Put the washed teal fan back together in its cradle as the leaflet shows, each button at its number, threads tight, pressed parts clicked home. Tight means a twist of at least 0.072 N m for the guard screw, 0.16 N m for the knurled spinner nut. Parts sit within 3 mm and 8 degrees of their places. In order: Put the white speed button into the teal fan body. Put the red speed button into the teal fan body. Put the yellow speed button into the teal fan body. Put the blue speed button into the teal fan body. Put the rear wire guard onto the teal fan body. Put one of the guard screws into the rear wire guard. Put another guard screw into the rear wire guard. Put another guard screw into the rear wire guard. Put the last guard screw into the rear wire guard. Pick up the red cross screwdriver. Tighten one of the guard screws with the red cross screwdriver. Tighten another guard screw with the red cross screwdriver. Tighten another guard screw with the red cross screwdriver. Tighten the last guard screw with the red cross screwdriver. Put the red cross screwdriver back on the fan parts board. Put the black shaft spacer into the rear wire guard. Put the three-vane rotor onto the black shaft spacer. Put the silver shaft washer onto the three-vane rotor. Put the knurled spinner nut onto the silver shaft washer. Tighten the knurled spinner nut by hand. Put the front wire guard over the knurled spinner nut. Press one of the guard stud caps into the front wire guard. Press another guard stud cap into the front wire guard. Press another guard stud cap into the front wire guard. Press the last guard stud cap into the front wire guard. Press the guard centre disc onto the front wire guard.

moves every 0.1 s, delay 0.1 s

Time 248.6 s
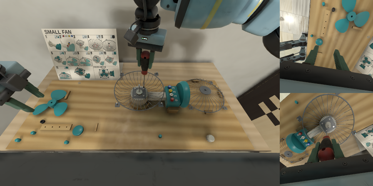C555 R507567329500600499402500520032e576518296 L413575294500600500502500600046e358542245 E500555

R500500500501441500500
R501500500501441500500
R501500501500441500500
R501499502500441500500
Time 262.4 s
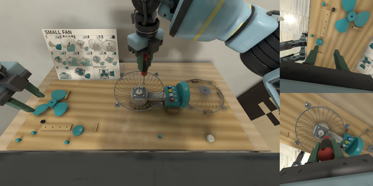C555 R507569330499600501578500563032e576529299 L413575294500600500502500600046e358543245 E500555

R500501500500524500500
R501501501499549500500
R501502501499558500500
R501502500500559500500
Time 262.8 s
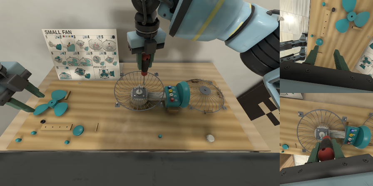C555 R507569330500600501598500522032e575529299 L413575294500600500502500600046e358543245 E500555

R501502500500559500500
R501503500499559500500e501494499
R501503500499559500500
R501503500500559500500
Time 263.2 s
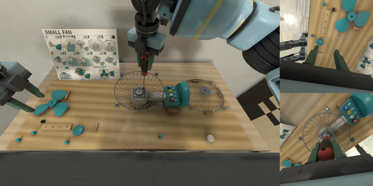C555 R507569330501600501586500449032e575528298 L413575294500600500502500600046e358543245 E500555

R501503499500559500500
R501503500500559500500
R500503500499560500500
R500503500499559500500
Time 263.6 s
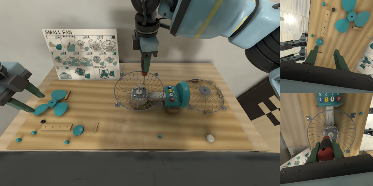C555 R507569330501600500505500400032e576526298 L413575294500600500502500600046e358543245 E500555

R500503499500559500500
R500503499500559500500
R500503499500559500500
R499503500499559500500
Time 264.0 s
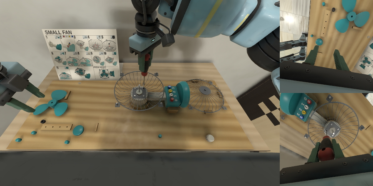C555 R507569330501600499434500424032e576525298 L413575294500600500502500600046e358543245 E500555

R499503500499560500500e502494498
R499503500500559500500
R499503500500559500500
R499503500499559500500
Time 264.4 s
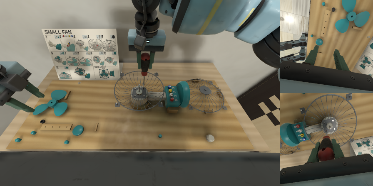C555 R507568329500600499400500502032e576522297 L413575294500600500502500600046e358543245 E500555

R499503500499559500500
R499503500500555500500
R500503500500534500500
R500503500499513501500
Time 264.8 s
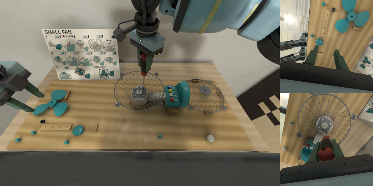C555 R507569329500600500441500581032e576520297 L413575294500600500502500600046e358542245 E500555

hold
hold
R500499500
R500495500500495500500
R500495500500475500500
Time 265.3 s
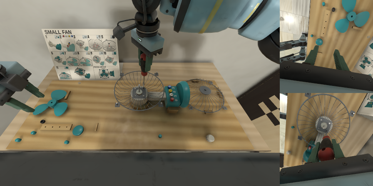C555 R507568329499600499445500584032e576520297 L413575294500600500502500600046e358543245 E500555

R501497499500454500500
R501500500500443500500
R501499500501442500500e500504501
R501500500501442500500
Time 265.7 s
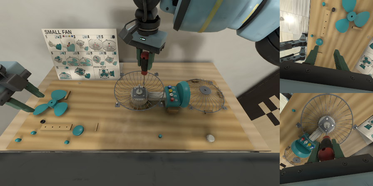C555 R507567329499600499414500550032e576521297 L413575294500600500502500600046e358542245 E500555

R501499500501441500500
R501500501500441500500
R500500501500441500500
R500500500500441500500
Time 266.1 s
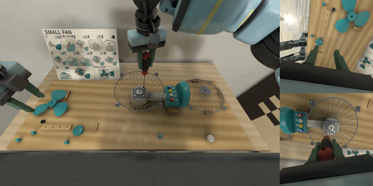C555 R507567329500600499410500456032e576523298 L413575294500600500502500600046e358543245 E500555

R500500500501442500500e500500500
R500500501501442500500
R500500501500441500500
R500500501500440500500
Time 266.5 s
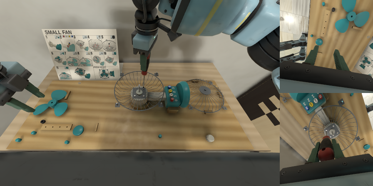C555 R507567330501600500465500406032e576525298 L413575294500600500502500600046e358543245 E500555

R500500501501441500500
R500500500501441500500
R499500500500442499500
R499500501500441499500
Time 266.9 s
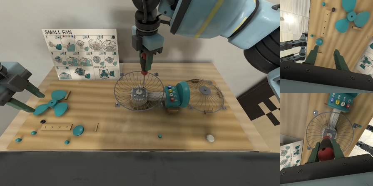C555 R507568330501600501549500413032e576527298 L413575294500600500502500600046e358543245 E500555

R499500500500441500500
R499500500500441500500
R499499500501441500500
R499499500501441500500
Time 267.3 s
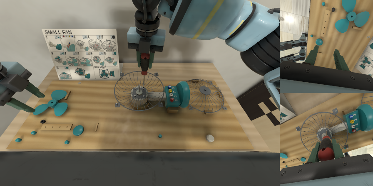C555 R507568330500600501598500482032e575529299 L413575294500600500502500600046e358543245 E500555

R500500499500445500500
R500504499500466500500
R500506500500487500500
hold
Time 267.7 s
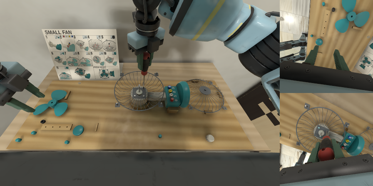C555 R507568330499600501581500559032e575530299 L413575294500600500502500600046e358543245 E500555

hold
hold
R500501500500525500500e502495499
R500502500500549500500
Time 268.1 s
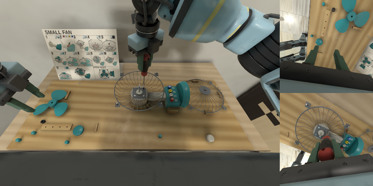C555 R507569330499600501578500563032e575531299 L413575294500600500502500600046e358543245 E500555

R501502501499558500500
R501502501499559500500
R501503500499559500500
R501503500500559500500
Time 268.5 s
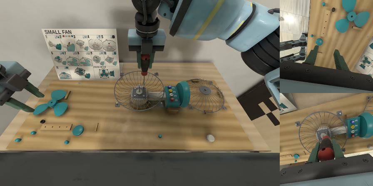C555 R507568330500600501599500489032e575528298 L413575294500600500502500600046e358542245 E500555

R501503500500559500500
R501503500500559500500
R501503500499559500500
R501503499499559500500
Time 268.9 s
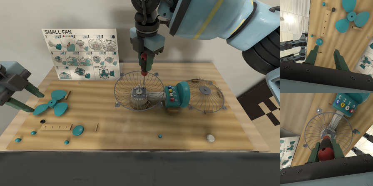C555 R507568330501600501556500417032e575527298 L413575294500600500502500600046e358543245 E500555

R500503499500559500500
R500503499500559500500e501496500
R500503499499559500500
R500503500499559500500
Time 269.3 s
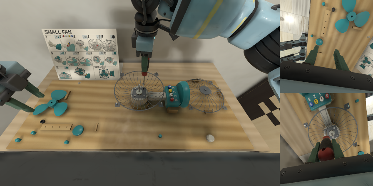C555 R507569330501600500472500404032e575526298 L413575294500600500502500600046e358543245 E500555

R500503500499559500500
R499503499500559500500
R499503499500559500500
R499503500500559500500e502493498
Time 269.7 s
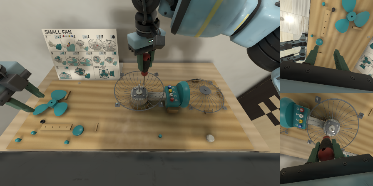C555 R507569329501600499408500460032e576525298 L413575294500600500502500600046e358543245 E500555

R499503501499559501500
R499503501499559500500
R499503501499559500500
R499503500500555500500
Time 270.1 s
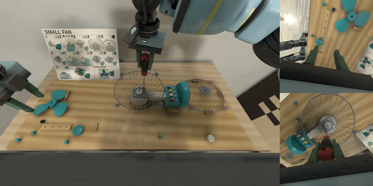C555 R507568329500600499410500544032e576522297 L413575294500600500502500600046e358542245 E500555

R500503500500535500500
R500503500500513500500
hold
hold
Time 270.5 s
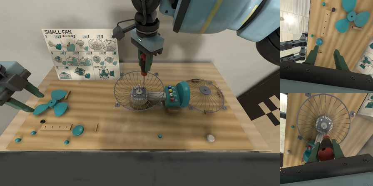C555 R507569329499600500445500583032e576520297 L413575294500600500502500600046e358542245 E500555

R500499501
R500495500500496500500
R501495500500476500500
R501497500500454500500
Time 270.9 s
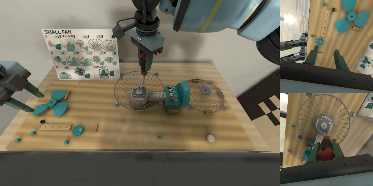C555 R507568329499600499443500582032e576520297 L413575294500600500502500600046e358542245 E500555

R501499500500443500500
R501500500500441500500
R501500500500441500500
R501500500501441500500
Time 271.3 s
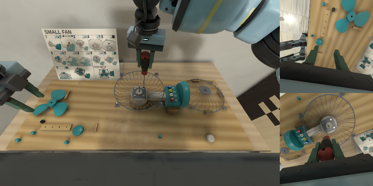C555 R507567329500600499402500520032e576522297 L413575294500600500502500600046e358542245 E500555

R500500500501441500500
R501500500500441500500e500500500
R501500501500441500500
R500499501500442500500
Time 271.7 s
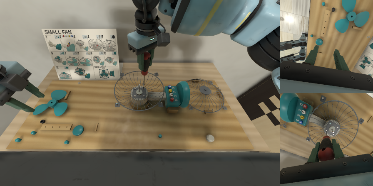C555 R507568329501600499429500430032e576525298 L413575294500600500502500600046e358543245 E500555

R500501501500441500500
R500500501500441500500
R500500501501441500500
R499499500501441500500
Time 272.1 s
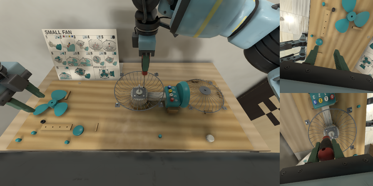C555 R508568330501600500497500400032e575526298 L413575294500600500502500600046e358543245 E500555

R499500500500441500500
R499500501500441500500
R499500501500441500500
R499499500501441500500
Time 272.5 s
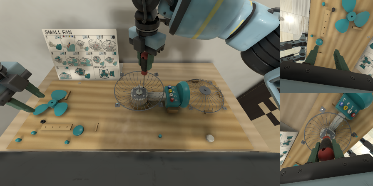C555 R507568330501600501575500433032e575528298 L413575294500600500502500600046e358543245 E500555

R499500500501441500500
R500500500500442499500
R500500500500442499500
R499500499500445500500
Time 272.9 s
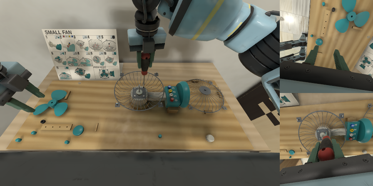C555 R507568330500600501599500514032e575530299 L413575294500600500502500600046e358543245 E500555

R499503499500465500500
R500505500500487500500
R500504500
hold
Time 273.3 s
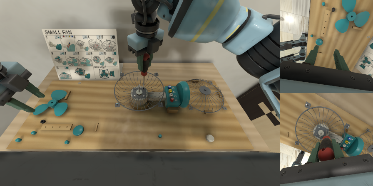C555 R507569330499600501578500562032e575531299 L413575294500600500502500600046e358543245 E500555

hold
R500502500500524500500e500497500
R501502500500549500500
R501502501500559500500
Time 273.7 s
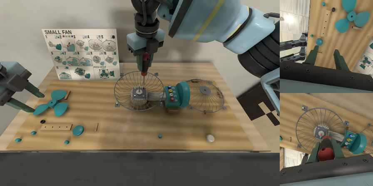C555 R507569330500600501590500543032e575530299 L413575294500600500502500600046e358542245 E500555

R501502501499559500500
R501502500499559500500
R501503500500559500500
R501503500500559500500
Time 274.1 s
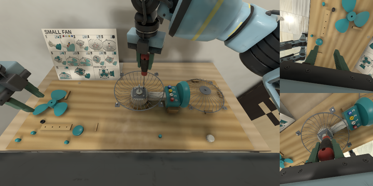C555 R507569330501600501591500458032e575529299 L413575294500600500502500600046e358542245 E500555

R501503500499559500500
R501503500499559500500e502497499
R501503499500559500500
R500503499500559500500
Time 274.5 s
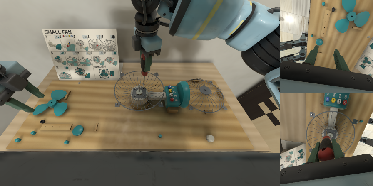C555 R507569330501600500526500404032e575528298 L413575294500600500502500600046e358543245 E500555

R500503499499559500500
R500503499499559500500
R500503499499557500500
R500500500500495500500
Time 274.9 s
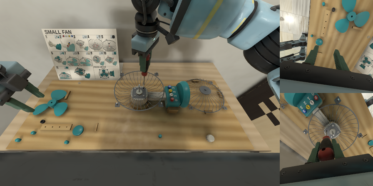C555 R507569330501600499444500417032e575527298 L413575294500600500502500600046e358543245 E500555

hold
hold
hold
hold
